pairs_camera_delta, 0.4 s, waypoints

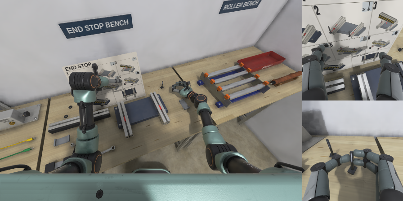R 177 -120 840, -50 -55 67, 86 -42 29, 4, tips 0 -13 130, 12 8 131, -12 8 131. L -251 -105 652, -2 -15 99, 100 -9 1, 126, tips 0 75 145, 12 -74 147, -12 -74 147. Base. Head 0 54. Camera 1513, 0 -58 -81

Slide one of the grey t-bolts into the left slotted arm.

R: position x=+0 y=+0 z=+0 grip=-4 thumb thumb_x=+0 thumb_y=+9 thumb_z=-7 index index_x=+0 index_y=-6 index_z=-5 middle middle_x=+0 middle_y=-6 middle_z=-4 | L: position x=+0 y=+0 z=+0 | base forward=+0 left=+0 turn_left=+0.0
